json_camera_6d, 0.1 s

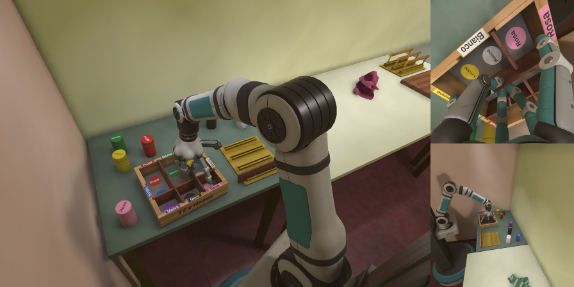R -93 92 893, -4 77 64, -83 33 -45, 2, tips 0 -8 146, 89 -29 145, 5 7 147, -6 7 147, -97 -31 142. Base. Camera 786, 1 -70 -71
{"arm": {"position": [-0.093, 0.092, 0.893], "rotation": [0.554, 0.552, -0.623, -0.832, 0.330, -0.447], "gripper": 0.002, "thumb": [0.000, -0.008, 0.146], "index": [0.089, -0.029, 0.145], "middle": [0.005, 0.007, 0.147], "ring": [-0.006, 0.007, 0.147], "little": [-0.097, -0.031, 0.142]}, "base": [0.000, 0.000, 0.000]}

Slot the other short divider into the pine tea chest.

{"arm": {"position": [-0.094, 0.091, 0.893], "rotation": [0.554, 0.549, -0.626, -0.832, 0.329, -0.447], "gripper": 0.000, "thumb": [0.000, -0.009, 0.146], "index": [0.090, -0.029, 0.145], "middle": [0.005, 0.008, 0.147], "ring": [-0.006, 0.008, 0.147], "little": [-0.096, -0.031, 0.142]}, "base": [0.000, 0.000, 0.000]}
